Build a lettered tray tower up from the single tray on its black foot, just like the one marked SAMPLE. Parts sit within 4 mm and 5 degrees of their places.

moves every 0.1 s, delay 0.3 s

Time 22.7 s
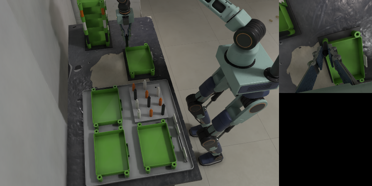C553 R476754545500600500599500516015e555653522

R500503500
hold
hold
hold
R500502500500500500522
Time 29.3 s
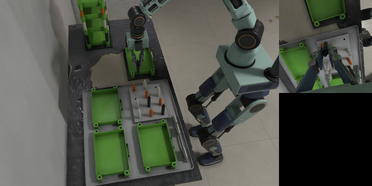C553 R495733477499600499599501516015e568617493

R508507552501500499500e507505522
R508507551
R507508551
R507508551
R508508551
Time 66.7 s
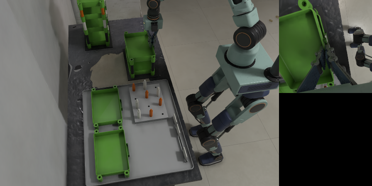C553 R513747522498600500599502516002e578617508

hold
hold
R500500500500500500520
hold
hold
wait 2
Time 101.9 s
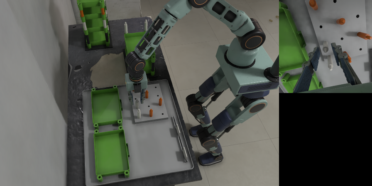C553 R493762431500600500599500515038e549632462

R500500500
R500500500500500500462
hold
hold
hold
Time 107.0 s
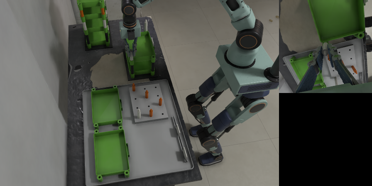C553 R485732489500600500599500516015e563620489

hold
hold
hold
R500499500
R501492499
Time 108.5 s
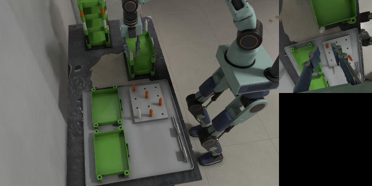C553 R488721472500600500599500516038e568615482

R506523452
R506524452
R507524453
R507523453
R506523452
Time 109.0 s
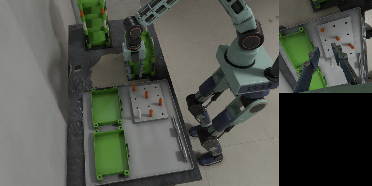C553 R491734446500600500599500516038e562618472

R506524454
R506524459
R504521470
R502518484
R500511495
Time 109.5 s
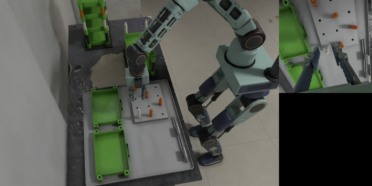C553 R495747421500600501599500516038e556625459

hold
R500500500
hold
R500501500
R500507500
R500516500
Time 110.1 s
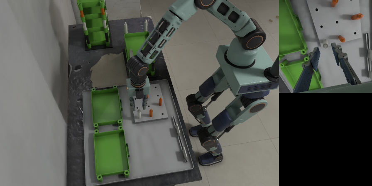C553 R495752417500600500599500515038e553628456

R500522500
R500525500
R500521500
R500514500
R500507500
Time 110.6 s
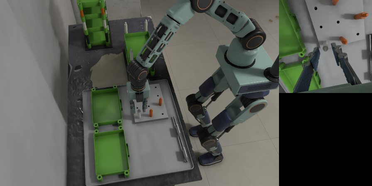C553 R495760417500600500599500516038e550633455

hold
R500500500
R500499500500500500462
hold
R500500500
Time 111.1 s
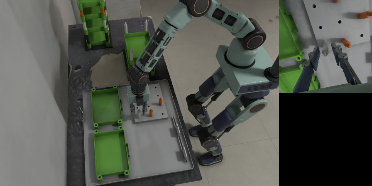C553 R495764417500600500599500515038e549635454

hold
hold
hold
hold
R500491500
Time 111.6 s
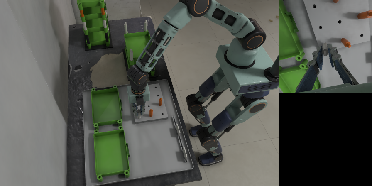C553 R495764417500600500599500515016e549635454

R500480500
R501471504
R503469509
R505468520
R508469531
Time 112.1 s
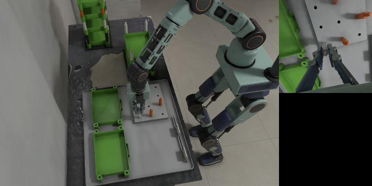C553 R496757417500600500599500515015e552630456

R511472541
R512475544
R512478546
R512479549
R513481550
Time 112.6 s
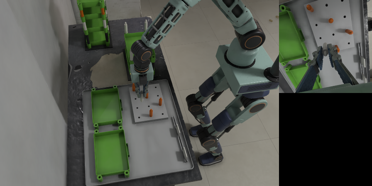C553 R500741435499600500599501515015e563617467

R513483549
R513483549
R513483550
R513484549
R513484550
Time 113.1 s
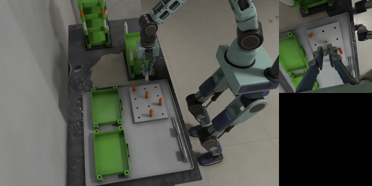C553 R507731462499600500599501516015e577608478

R512488549
R512494545
R509501534
R505507519
R502508508
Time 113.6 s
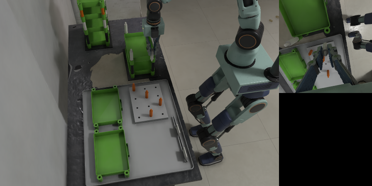C553 R514724488499600500599501516015e587604484

hold
R500500500500500500500
hold
hold
R499502501
R499503502
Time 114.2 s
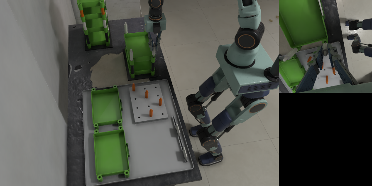C553 R515726493500600500599500516015e587605486

R499504502
R499505501
R500505500
R500505500
R500506500
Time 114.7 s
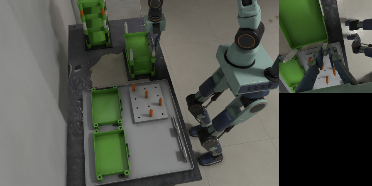C553 R514728494500600500599500516015e585605487

R500506499
R500505499
R500505500
R500505500
R500504500
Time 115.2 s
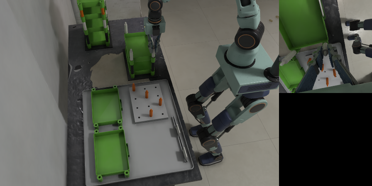C553 R515730494500600500599500516015e584606487

hold
hold
R499500500
hold
hold
hold
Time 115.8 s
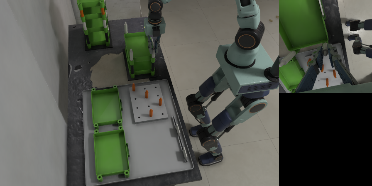C553 R515731494500600500599500516015e583607487

hold
R500501500500500500522
hold
hold
hold
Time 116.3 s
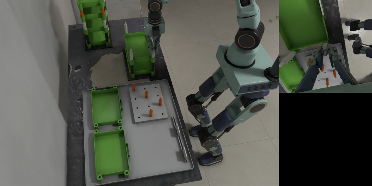C553 R514731494500600500599500516018e583607487

hold
hold
R500494499
R500484498
R499474494
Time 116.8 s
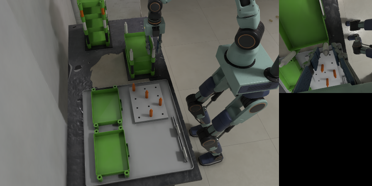C553 R514732494500600500599500516038e583607487

R497467488
R494472477500500500488
R490486466
R487503458
R486514453
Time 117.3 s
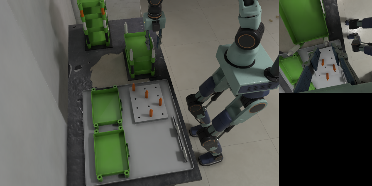C553 R513719488499600500599501516036e589603483

R486519450
R486521450
R486521451
R485520451
R486520452
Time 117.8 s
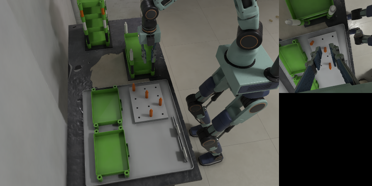C553 R506725463500600500599499516026e579607478

R486521451
R486520451500500501500
R486520451
R486520450
R486520451
